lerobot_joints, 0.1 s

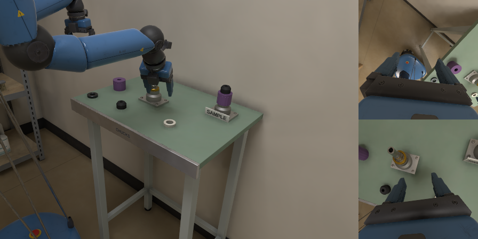R joints -10 7 86 16 -69 145, 551 -77 87, 36 32 -88, 67 -74 0, 67. L joints 25 3 103 2 -103 -164, 434 372 131, 8 -1 -100, 64 -76 6, 94. Torso joints 845. Base. Camera 75 -839 464, 53 70 -48, 82 -57 6
{"right_j1.pos": -9.7, "right_j2.pos": 6.5, "right_j3.pos": 86.5, "right_j4.pos": 16.1, "right_j5.pos": -68.9, "right_j6.pos": 145.1, "right_grip.pos": 71, "left_j1.pos": 25.1, "left_j2.pos": 3.1, "left_j3.pos": 103.4, "left_j4.pos": 2.4, "left_j5.pos": -102.6, "left_j6.pos": -164.4, "left_grip.pos": 100, "t1.pos": 845.0, "forward.pos": 0.0, "left.pos": 0.0, "turn_left.pos": 0.0}

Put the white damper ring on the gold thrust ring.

{"right_j1.pos": -3.1, "right_j2.pos": 4.4, "right_j3.pos": 87.9, "right_j4.pos": 18.2, "right_j5.pos": -70.2, "right_j6.pos": 139.2, "right_grip.pos": 62, "left_j1.pos": 25.1, "left_j2.pos": 3.2, "left_j3.pos": 103.4, "left_j4.pos": 2.3, "left_j5.pos": -102.6, "left_j6.pos": -164.4, "left_grip.pos": 100, "t1.pos": 845.0, "forward.pos": 0.0, "left.pos": 0.0, "turn_left.pos": 0.0}
